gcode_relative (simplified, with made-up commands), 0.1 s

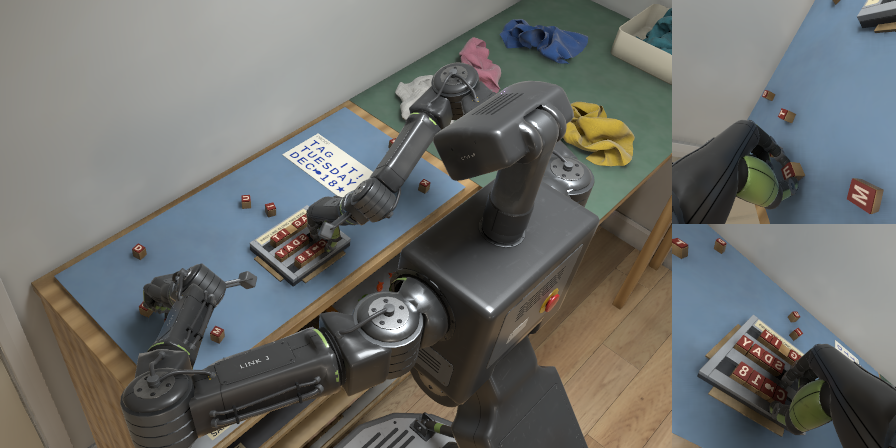R 405 -24 52, 1 0 -100, 100 1 1, 7, tips 15 30 124, 16 61 126, 7 45 63, -10 43 56, -22 42 51. L 462 319 42, 6 24 -97, -97 26 0, 6, tips 15 -31 124, 16 -60 125, 7 -44 69, -10 -40 61, -21 -40 55. Base. Camera -299 727 1203, 46 -51 -73, -70 -71 6

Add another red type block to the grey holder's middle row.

T1 G91 G1 X0.1 Y-0.1 Z0.8 A0.0 B0.0 C0.0 S9.9
T1 M100 (thumb) 0.0 -2.0 0.1
T1 M100 (index) -0.8 1.4 0.3
T2 G91 G1 X-0.1 Y-4.2 Z8.8 A-0.1 B0.1 C-2.0 S0.0
